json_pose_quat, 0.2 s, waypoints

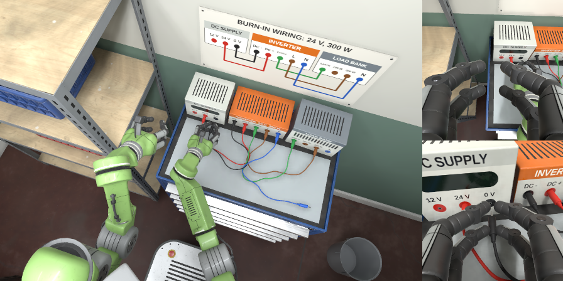R 658 56 64, 90 -10 -42, -11 -99 0, 3, tips 18 -10 147, 18 10 147, -18 11 147, -18 -11 147. L 507 190 314, 77 0 -64, 0 -100 0, 18, tips 18 17 146, 18 -17 146, -18 -17 146, -18 17 146. Base. Camera 210 -77 1141, 34 10 -93, 30 -95 1
{"right": {"position": [0.658, 0.056, 0.064], "rotation": [0.031, 0.840, -0.046, 0.539], "gripper": 0.003, "thumb": [0.018, -0.010, 0.147], "index": [0.018, 0.010, 0.147], "middle": [-0.018, 0.011, 0.147], "ring": [-0.018, -0.011, 0.147]}, "left": {"position": [0.507, 0.190, 0.314], "rotation": [0.000, 0.905, 0.000, 0.425], "gripper": 0.018, "thumb": [0.018, 0.017, 0.146], "index": [0.018, -0.017, 0.146], "middle": [-0.018, -0.017, 0.146], "ring": [-0.018, 0.017, 0.146]}, "base": [0.000, 0.000, 0.000]}

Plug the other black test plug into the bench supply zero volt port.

{"right": {"position": [0.659, 0.056, 0.061], "rotation": [0.030, 0.840, -0.046, 0.540], "middle": [-0.018, -0.007, 0.139], "ring": [-0.018, 0.007, 0.139]}, "left": {"position": [0.506, 0.189, 0.314], "rotation": [0.000, 0.905, -0.001, 0.425], "middle": [-0.018, -0.017, 0.147]}}
